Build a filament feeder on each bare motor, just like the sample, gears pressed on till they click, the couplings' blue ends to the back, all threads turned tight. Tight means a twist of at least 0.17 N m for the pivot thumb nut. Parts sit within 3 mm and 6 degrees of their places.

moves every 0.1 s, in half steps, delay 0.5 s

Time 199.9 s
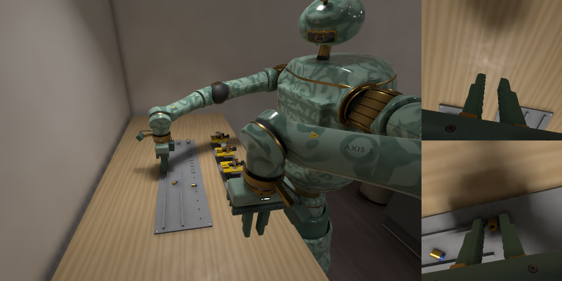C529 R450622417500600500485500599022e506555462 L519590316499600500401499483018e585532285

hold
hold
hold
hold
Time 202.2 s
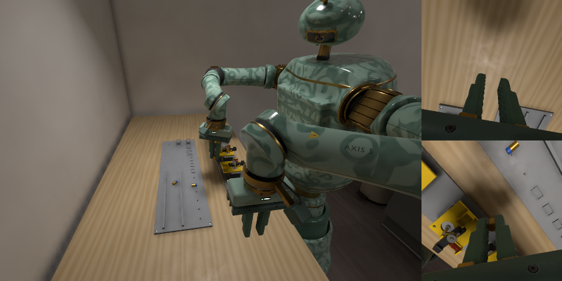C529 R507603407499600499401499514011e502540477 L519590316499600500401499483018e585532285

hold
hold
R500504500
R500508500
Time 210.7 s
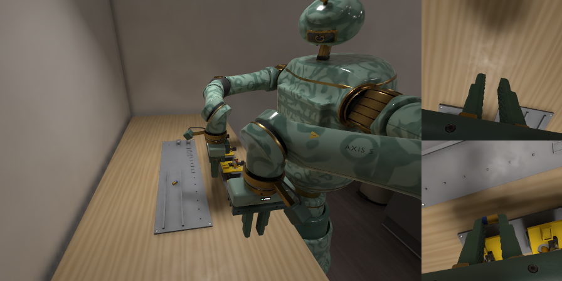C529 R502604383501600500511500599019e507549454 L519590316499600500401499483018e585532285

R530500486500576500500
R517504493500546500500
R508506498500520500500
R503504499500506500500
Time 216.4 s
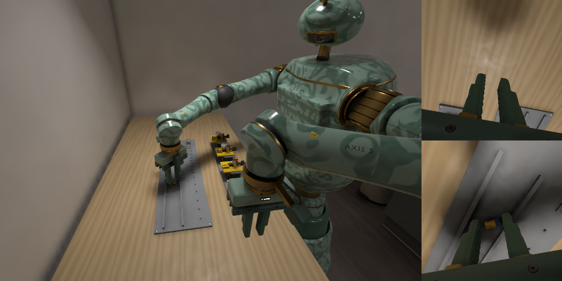C529 R462622396500600500563500577029e510555449 L519590316499600500401499483018e585531285

hold
hold
hold
hold
hold
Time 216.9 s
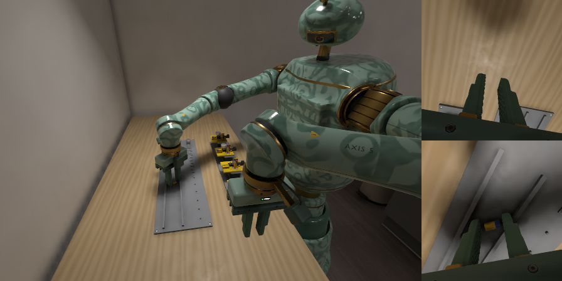C529 R463623396500600500563500578029e510556449 L519590316499600500401499483018e585531285

R502482501
R502460501
R506428501500492500500
R514412503500480500500
R533424506500456500500
R549452510501432498500
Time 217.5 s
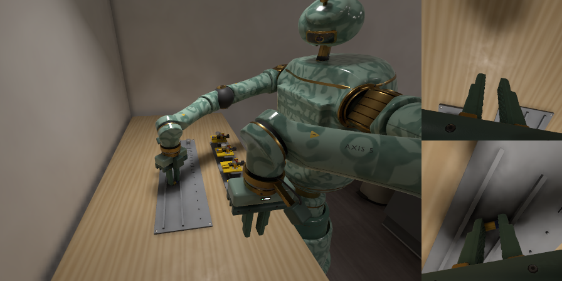C529 R463622396500600500563500577019e510555449 L519590316499600500401499483018e585531285

R563476513501414498500e484486551
R569492514501404498500
R574500514501400498500
R574500514501400498500
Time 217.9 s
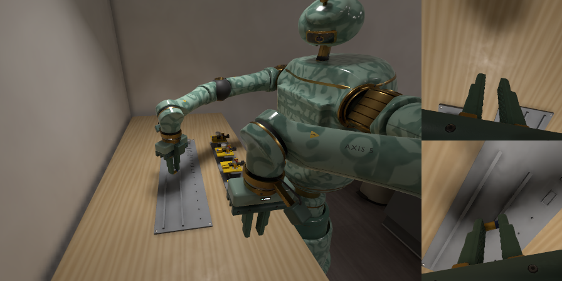C529 R466606396499600499550501586019e506546456 L519590316499600500401499483018e585531285

R572500513501400498500
R572500513501398498500
R572500513501398498500
R572500513501398498500
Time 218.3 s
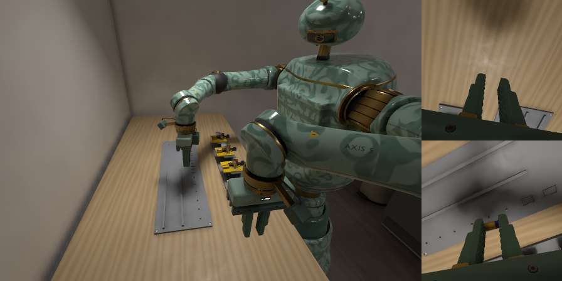C529 R479603399499600500487500599019e503543466 L519590316499600500401499483018e585531285

R571500515501400498500
R569500514501404498500
R560498511501418498500e500492504
R547500509501436498500
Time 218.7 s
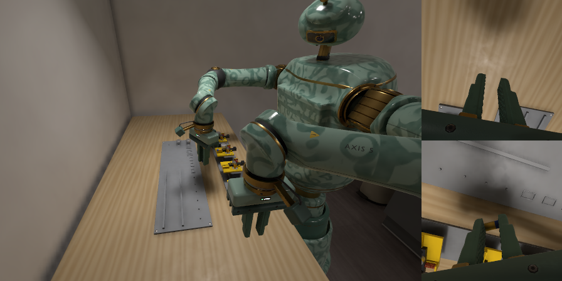C529 R494603401499600500424500565019e502540472 L519590316499600500401499483018e585531285

R528502506498460499500
R512506502498482499500
hold
hold
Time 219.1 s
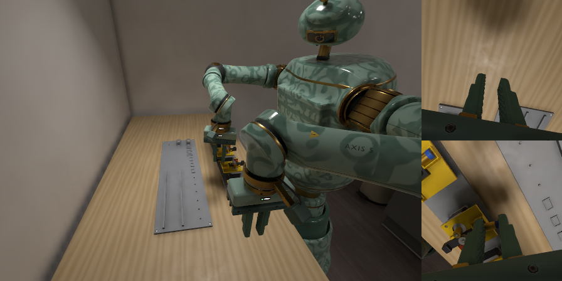C529 R508603404499600500400499503019e502536474 L519590316499600500401499483018e585531285

hold
hold
R502504501
R502510501
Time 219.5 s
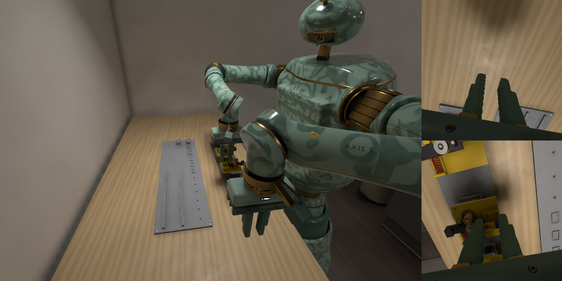C529 R512604404500600499401500484019e502537474 L519590316499600500401499483018e585531285

R502514501
R502514501
R502512501
R500508500
R500506500
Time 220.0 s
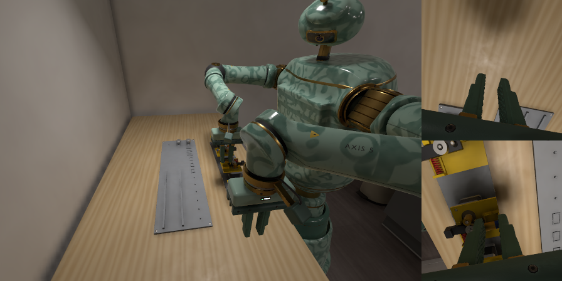C529 R512605404500600499401500485019e502537474 L519590316499600500401499483018e585531285

hold
hold
hold
R502500501500500500510
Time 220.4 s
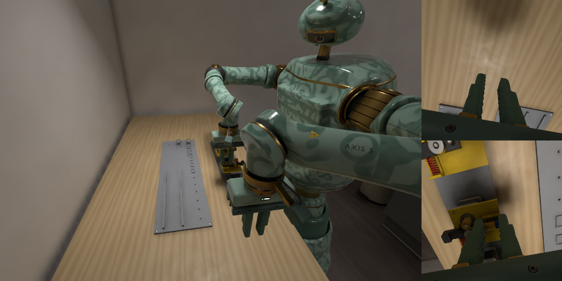C529 R512608404500600499401500485019e502539474 L519590316499600500401499483018e585531285

R502500501500500500506
hold
hold
hold
hold
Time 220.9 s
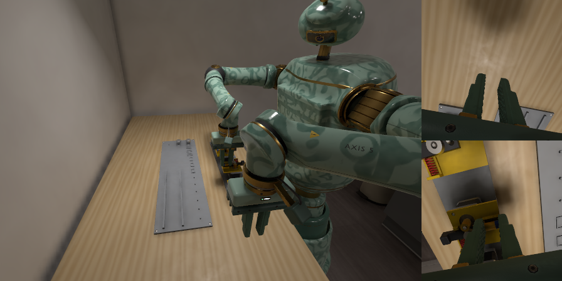C529 R512608404500600499401500485019e502539474 L519590316499600500401499483018e585531285

R498488504
R495478509500500500509
R482480525
R466492543
R446498567
R433500582
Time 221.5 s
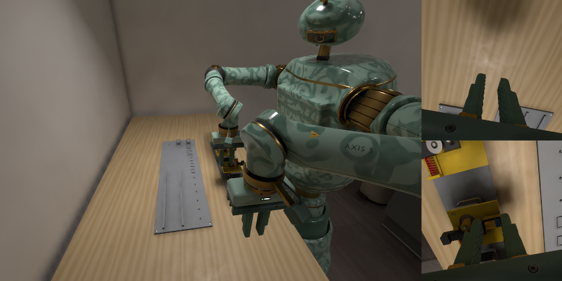C529 R512608404500600499401500485025e502539474 L519590316499600500401499483018e585531285

R428498589
R426498592
R426500592502500501500
R424500591
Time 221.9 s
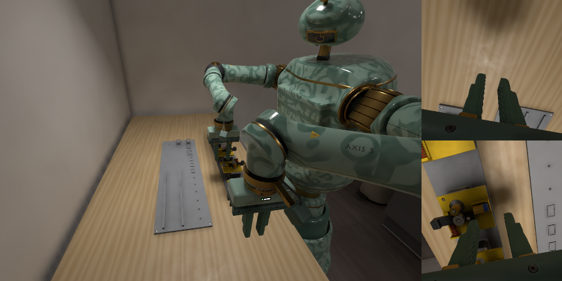C529 R505605413500600499401500485034e502536483 L519590316499600500401499483018e585531285

R424500591
R427498590
R426498592
R424498591
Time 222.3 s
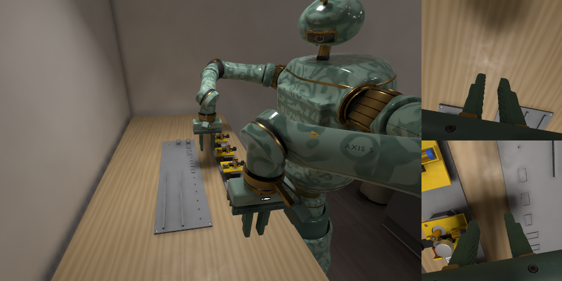C529 R490605432500600499401500485034e505535501 L519590316499600500401499483018e585531285

R425502589
R429506587
R442524571
R458540553
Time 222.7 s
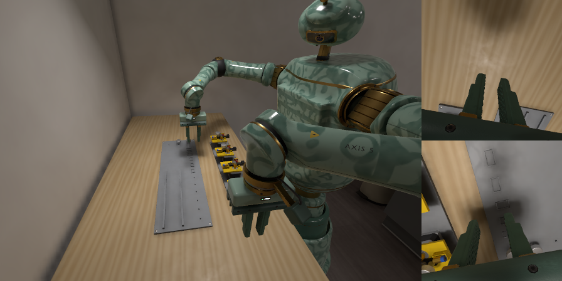C529 R475605451500600499401500485034e509534512 L519590316499600500401499483018e585531285

R478542529
R491534513
R499518502
hold
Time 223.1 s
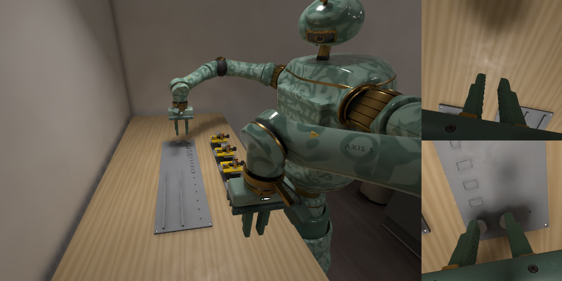C529 R460607468500600499401500485034e511535517 L519590316499600500401499483018e585531285

R501500498
hold
hold
hold
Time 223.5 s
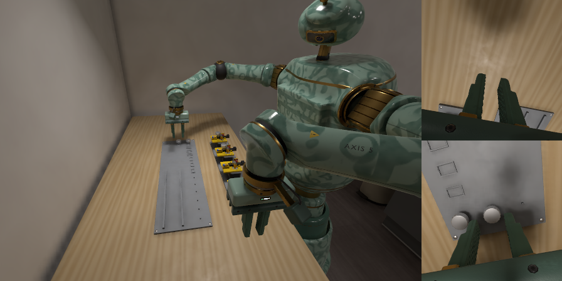C529 R457614473500600500401500485034e510539516 L519590316499600500401499483018e585531285

R501504498
R501512498
R500518500
R502518501
R502514501
R500512500
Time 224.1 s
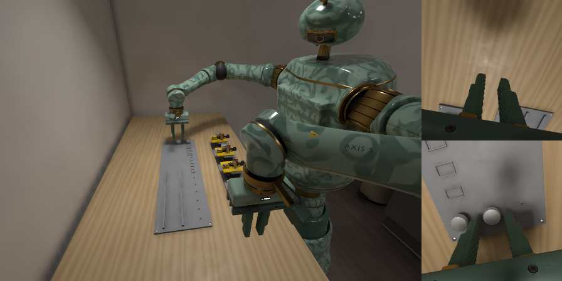C529 R457615472500600500401499485034e510540516 L519590316499600500401499483018e585531285

R500510500
hold
hold
R502500501500498500479
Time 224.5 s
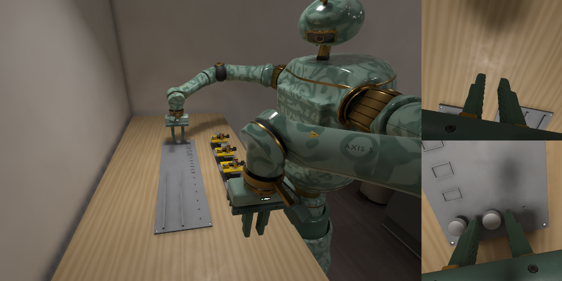C529 R457618472500600500401500485034e510542516 L519590316499600500401499483018e585531285

hold
hold
hold
hold
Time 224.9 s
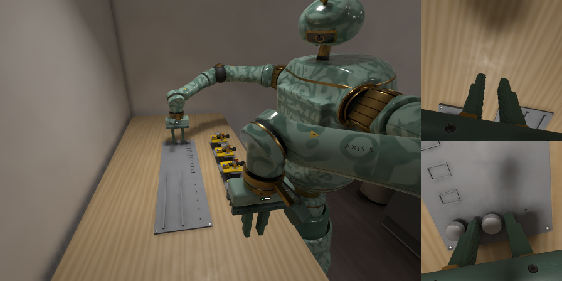C529 R457620472500600500401500485034e510542515 L519590316499600500401499483018e585531285

hold
R500482500
R501458498
R502428496500498500500
R509410491500492500500
R522424471500478500500
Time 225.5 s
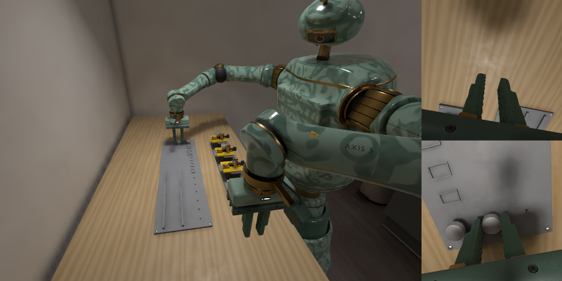C529 R457620472500600500401500484023e510542515 L519590316499600500401499483018e585531285

R539448448500462500500
R555476423501442498500
R567490404501426498500
R578498392498418499500
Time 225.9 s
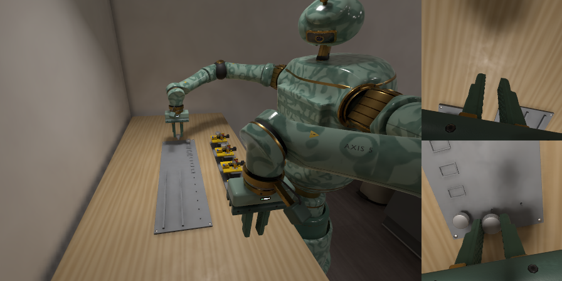C529 R458607471499600500402499482023e511536517 L519590316499600500401499483018e585531285

R578500392498418499500
R579500390498416499500
R579500390498416499500
R579498390498416499500
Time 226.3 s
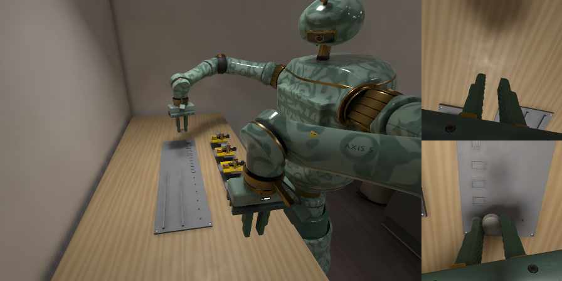C529 R468601456499600500416500445023e509530513 L519590316499600500401499483018e585531285

R579498390498416499500
R579498390500416500500
R578500392500420500500
R578500392498418499500
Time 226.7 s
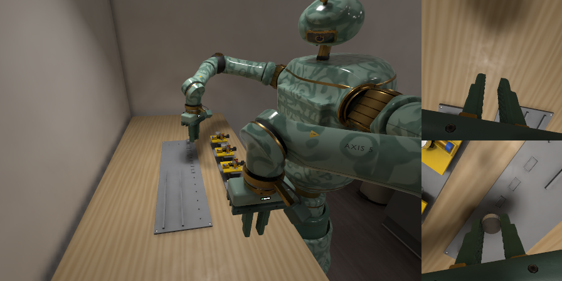C529 R484601434500600499461499408023e505529500 L519590316499600500401499483018e585531285

R577498394498418499500
R577498394498418499500
R574498399498422499500
R560500417498436499500
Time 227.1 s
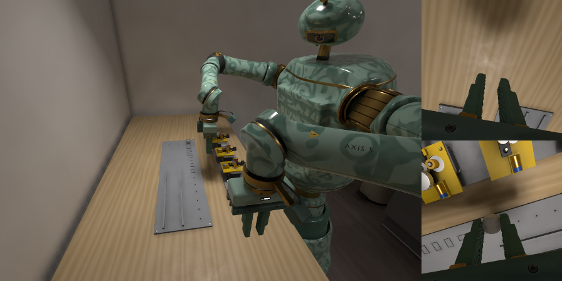C529 R500601411500600500521500402023e503527480 L519590316499600500401499483018e585531285

R544500439497454501500
R525502466497472501500
R512504486
R504504497500498500500
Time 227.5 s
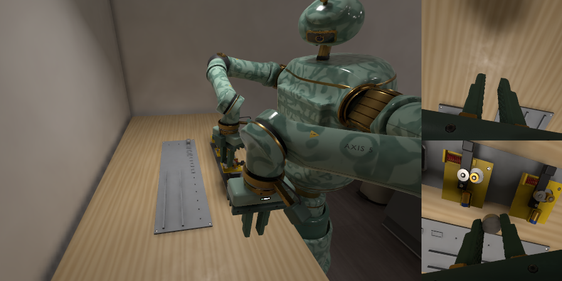C529 R515600388501600499572499430023e507526457 L519590316499600500401499483018e585531285

R500502500
hold
R499500502500500500500
hold
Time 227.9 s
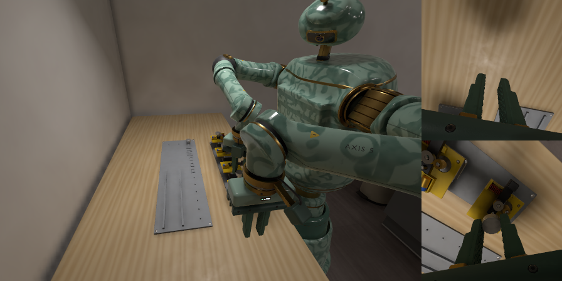C529 R521601380501600498586499448023e510527449 L519590316499600500401499483018e585531285

hold
R502504501
R502510501
R502512501
R500512500
R500510500
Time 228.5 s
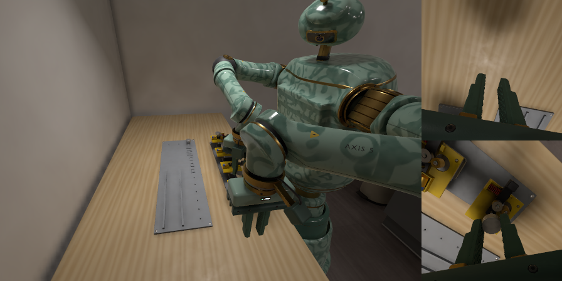C529 R521602380501600499586499448023e510527448 L519590316499600500401499483018e585531285

R500508500
R500508500
hold
R502500501
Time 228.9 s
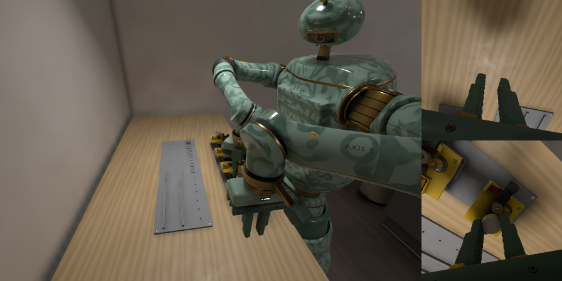C529 R521604380501600499586499448023e510529448 L519590316499600500401499483018e585531285

hold
hold
R502500501500526500500
R502500501500558500500
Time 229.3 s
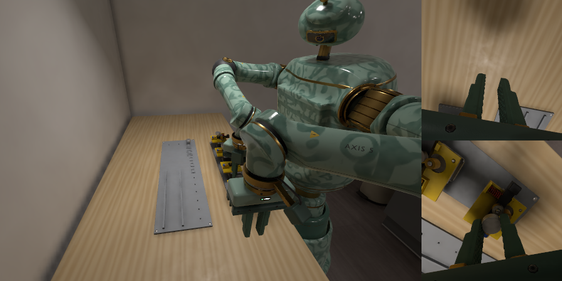C529 R521605380501600499586499448023e510530448 L519590316499600500401499483018e585531285

R502500501500590500500
R502500501500608500500e495520504
R502500501500620500500
R502500501501622498500
R502500501501622498500
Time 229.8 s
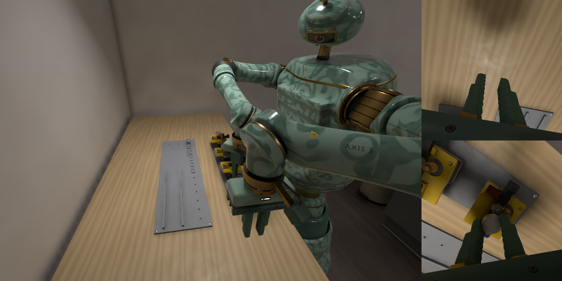C529 R521605380500600499574499433023e510530448 L519590316499600500401499483018e585531285

R502500501500622500500
R503500499500624500500
R503500499501624498500e497526505
R503500499501622498500
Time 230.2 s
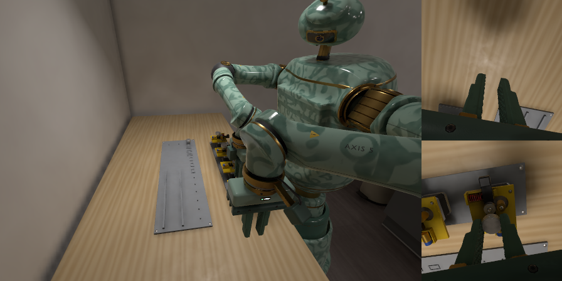C529 R521606380500600499501499400023e509534449 L519590316499600500401499483018e585531285

R501500498500622500500
R501500498500624500500
R500500500500620500500e498532504
R500500500498620499500
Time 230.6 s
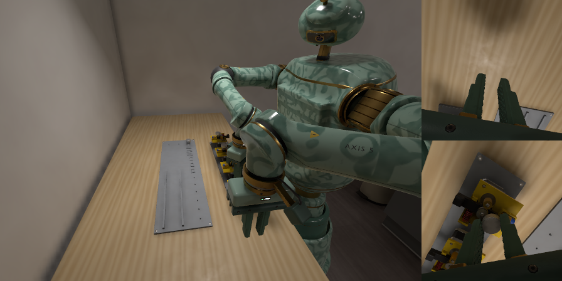C529 R521606380500600499424500435023e509537449 L519590316499600500401499483018e585531285

R500500500498622499500
R500500500500624500500
R500500500500624500500
R500500500500624500500
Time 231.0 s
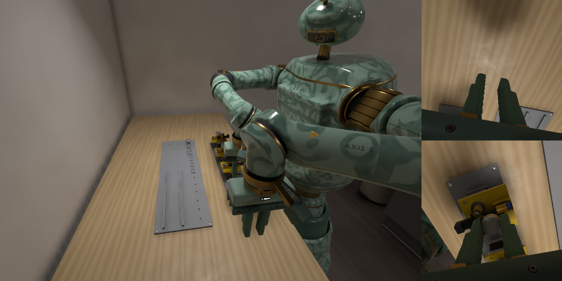C529 R521606380500600500401500517023e508543450 L519590316499600500401499483018e585531285

R500500500500622500500e505538503
R500500500500622500500
R500500500500624500500
R500500500500622500500e504520502
